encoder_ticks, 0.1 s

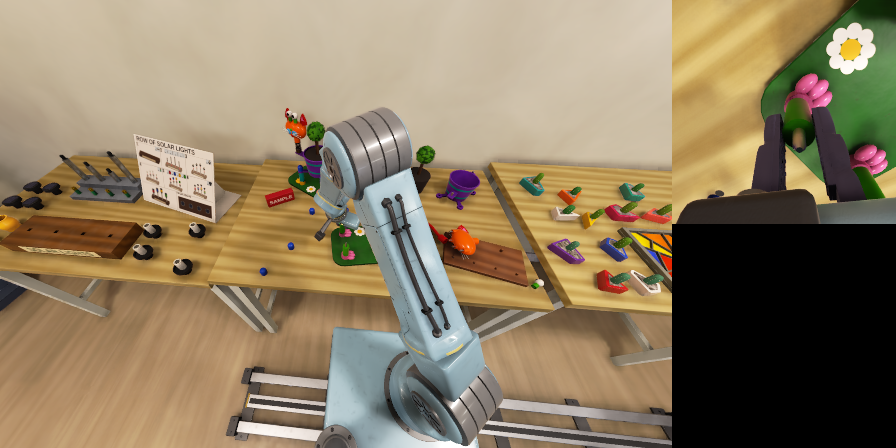R joints -40 39 -12 113 -28 22 67, 521 226 72, 30 -11 -95, -34 -94 0, 20. Torso joints 511. Base. Camera 16 192 693, 63 6 -78, 10 -100 0
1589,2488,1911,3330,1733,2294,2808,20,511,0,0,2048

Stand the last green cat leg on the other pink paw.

1589,2488,1911,3330,1733,2294,2808,33,511,0,0,2048
